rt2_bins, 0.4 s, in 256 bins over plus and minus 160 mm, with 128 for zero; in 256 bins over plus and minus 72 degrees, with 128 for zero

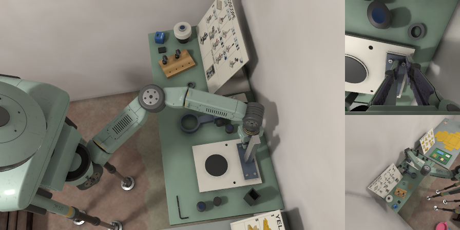R 806 272 53, 5 -8 -100, 86 52 0, 16. Base. Camera 708 -187 1295, -18 39 -90, 97 21 -10

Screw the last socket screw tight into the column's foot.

0 128 128 128 128 128 128 240 128 128 128
